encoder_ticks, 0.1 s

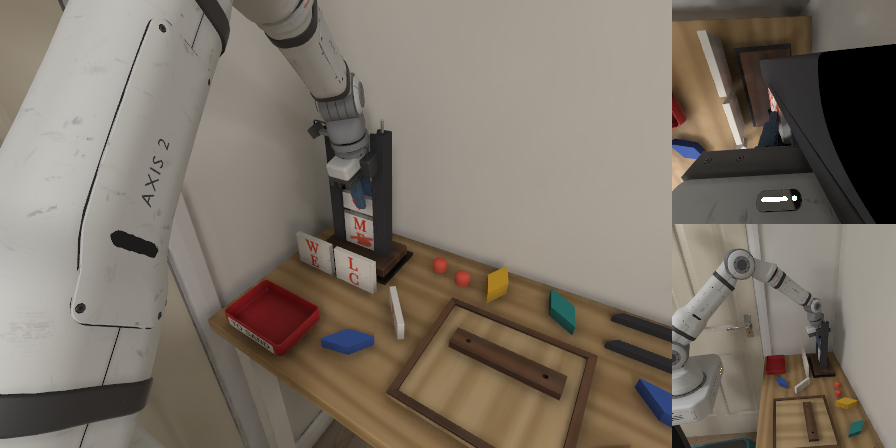R joints -16 43 87 -8 38 -62, 695 162 150, 23 -2 -97, 97 -10 24, 15. Torso joints 536. Base. Camera 113 -180 526, 68 49 -54, 54 -84 -8
1866,2532,3042,1955,2477,1340,15,536,0,0,2048

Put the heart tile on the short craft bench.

1866,2502,3030,1956,2509,1336,12,536,0,0,2048
